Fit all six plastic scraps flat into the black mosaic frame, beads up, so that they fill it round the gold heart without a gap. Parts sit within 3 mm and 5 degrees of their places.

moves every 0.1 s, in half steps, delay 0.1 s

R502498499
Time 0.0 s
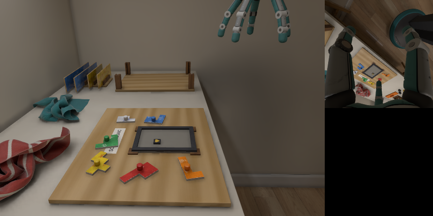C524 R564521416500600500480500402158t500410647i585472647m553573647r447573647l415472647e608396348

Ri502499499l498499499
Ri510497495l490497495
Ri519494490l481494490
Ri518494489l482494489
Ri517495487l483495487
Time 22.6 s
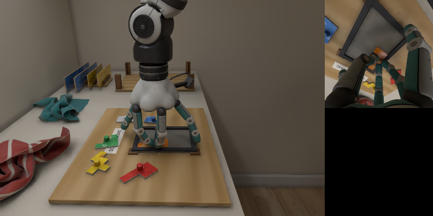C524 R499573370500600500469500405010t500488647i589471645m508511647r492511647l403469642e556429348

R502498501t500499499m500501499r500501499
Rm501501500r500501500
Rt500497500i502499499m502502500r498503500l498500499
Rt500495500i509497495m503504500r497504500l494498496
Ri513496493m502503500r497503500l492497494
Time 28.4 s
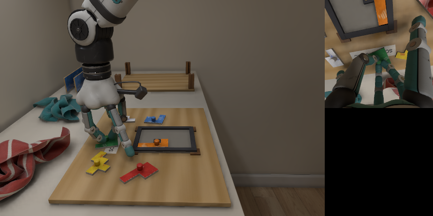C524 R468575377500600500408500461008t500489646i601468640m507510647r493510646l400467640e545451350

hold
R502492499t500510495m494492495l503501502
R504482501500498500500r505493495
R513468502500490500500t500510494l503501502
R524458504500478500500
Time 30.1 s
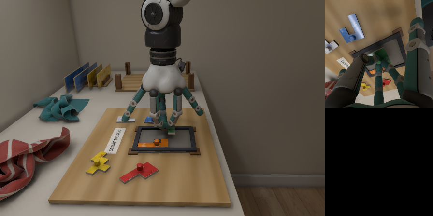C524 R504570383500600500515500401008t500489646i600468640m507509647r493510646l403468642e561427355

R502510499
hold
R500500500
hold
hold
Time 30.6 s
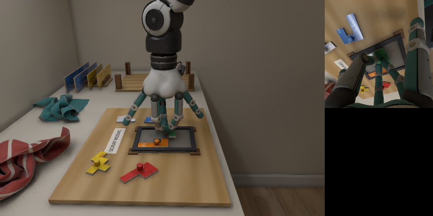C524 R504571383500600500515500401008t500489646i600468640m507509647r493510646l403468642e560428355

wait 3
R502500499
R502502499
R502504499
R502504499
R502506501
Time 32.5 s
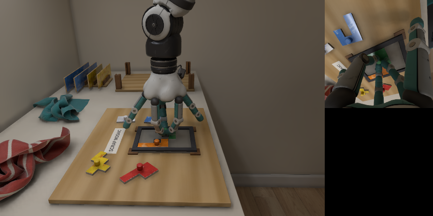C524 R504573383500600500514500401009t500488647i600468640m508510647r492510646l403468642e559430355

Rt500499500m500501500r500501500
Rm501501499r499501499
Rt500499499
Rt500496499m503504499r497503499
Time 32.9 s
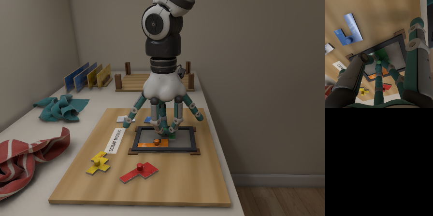C524 R504573383500600500514500401012t500486646i600468640m508511647r492512646l403468642e559429355

Rm502503500r498503500
Rt500497500i505498496l493498495
Rt500499501i507498495l491497493
Rt500499501i510497492l488496491
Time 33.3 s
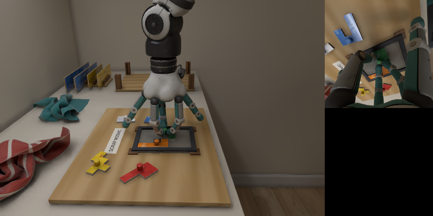C524 R504573383500600500514500401019t500483646i604466637m510514647r490514646l398467638e559429355

Ri506498495l490497492
Ri504498496r500500501l493498494
Ri504499496
R502496499
R502492499i504499496l497499497
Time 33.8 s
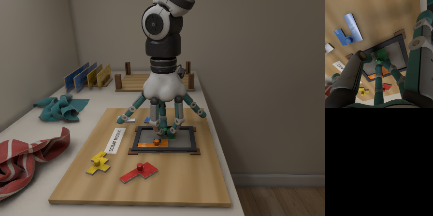C524 R504573383500600500514500401019t500482647i609465632m510514647r489514647l389464631e559429355

R502486499l497499497
R499476502
R494470508498498501500
R478476519498492501500
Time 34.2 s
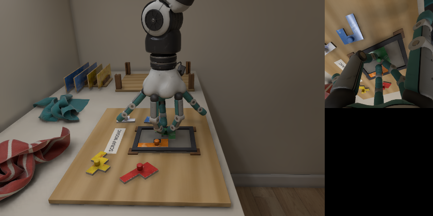C524 R503570383500600500515500401019t500482647i610465632m510514647r490514647l389464631e561427355

R463488529500486500500
R444498545500480500500
R429500556500474500500
R422500562500472500500
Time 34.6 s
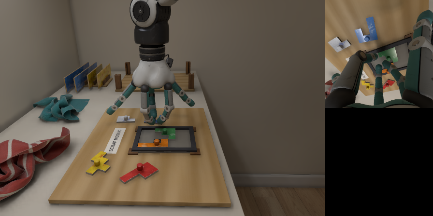C524 R493568391500600500526499404019t500482647i610465632m510514647r490514647l389464631e557435358

R425502559501472502500
R439502549501476502500
R454502536501482502500
R471500523501490502500
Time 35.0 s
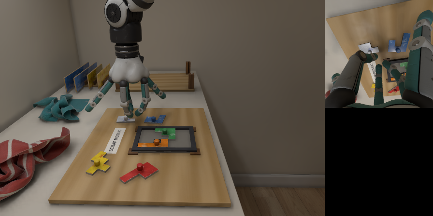C524 R478568402501600499544499410019t500482647i610465632m510514647r490514647l389464631e552449363

R487500512
R497498503
hold
hold
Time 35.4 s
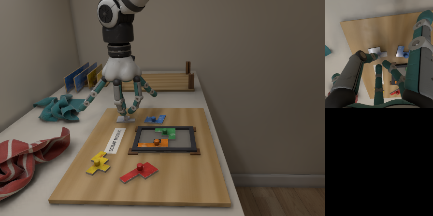C524 R475569405500600500547500412019t500482647i610465632m510514647r490514647l389464631e551451363

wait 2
R502502499
R502508499
R502514499
R500516500
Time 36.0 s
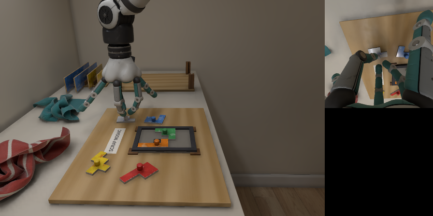C524 R475570405500600500547500412019t500482647i610465632m510514647r490514647l389464631e551453363

R500516500
R502514499t500502500m499499500r501498500l498500498
R504510499t500505500m497496500r503496500
R502504501t500505500r503495500
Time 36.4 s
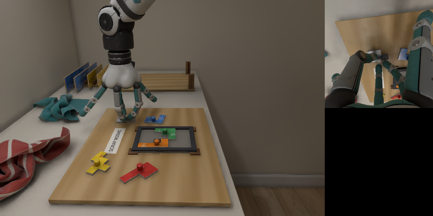C524 R475574405500600500547499412018t500483647i610465632m510514647r490513647l389464631e550455364

Rt500506500m497495500r504495500l498499498
Rt500505500m496495500r504495500
R502498499t500502499m499499499r502498499
R502500499t500506496i502499498m496495496r504495496l499500499
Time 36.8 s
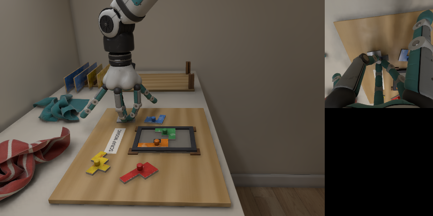C524 R475574405500600500547500412009t500488648i610465632m508510648r493510649l389464631e550455364

Rt500510493i499500501m494492493r506492493l503501502
R502500499t500513492i496501503m493491493r507490492l506502505
Rt500512493i494502505l506502505
Ri494502505l504501503
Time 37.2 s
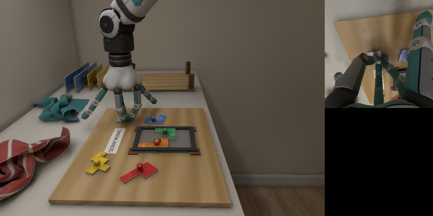C524 R475575405500600500547500412007t500488646i606466635m507509646r493509647l396466637e550456364

Ri494502505r507491494l502501502
Ri496501503l501500501
hold
hold
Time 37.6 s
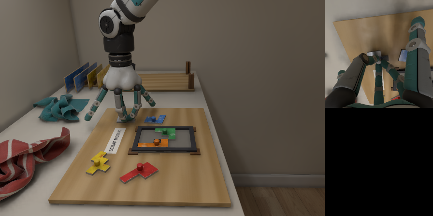C524 R475575405500600500547500412007t500489646i600467640m507509646r493509647l400467640e550456364

R502492499
R501482498
R505468494500510500500
R509460489500522500500
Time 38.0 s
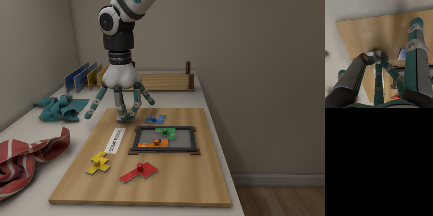C524 R475571404500600500544500410007t500488646i600467640m507509646r493509647l400468640e551453363

R515468481500540500500
R519482474500556500500l500500499
R525492466500574500500
R530496460500586500500
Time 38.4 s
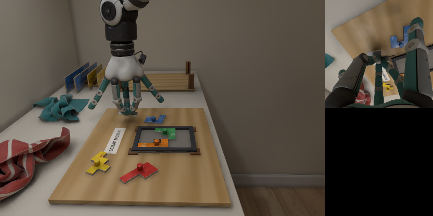C524 R479567399500600500506500400007t500488646i600467640m507509646r493509647l403468642e553444360

R531498458499592498500
R531498458499594498500
R530498458500592500500
R530498460500588500500
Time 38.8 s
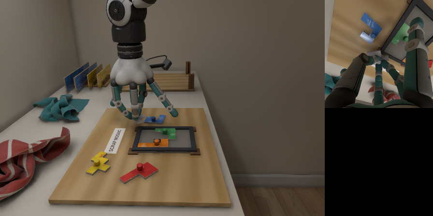C524 R485567390500600500441500419007t500488646i600467640m507509646r493509647l405469643e555437356

R525500466500578500500
R521504473500564500500
R515508481498542501500
R509514489498524499500
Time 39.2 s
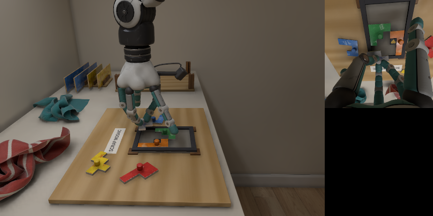C524 R490568384500600500411500455007t500488646i600467640m507509646r493509647l405469643e556433354

R505516494499510498500
R504516499500504500500
R502508499
R502502501
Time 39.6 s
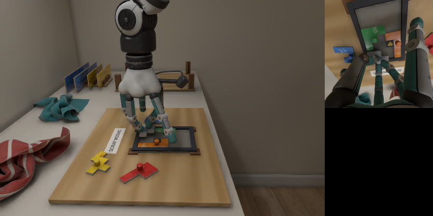C524 R490571383500600500409500460007t500488646i600467640m507509646r493509647l405469643e555435354

hold
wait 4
R500500500
R500500500500498500500
R502502499
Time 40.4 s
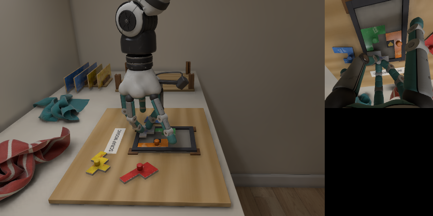C524 R490572383500600500409500459007t500488646i600467640m507509646r493509647l405469643e554435354

R502504499
R502506499
R502506499
R502506499
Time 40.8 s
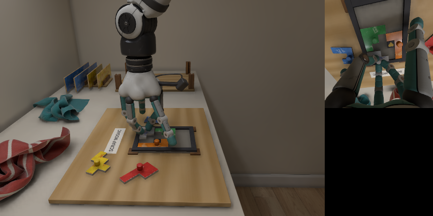C524 R490573383500600500409500459007t500488646i600467640m507509646r493509647l405469643e554436354

R502504501
R502502501
hold
hold
hold
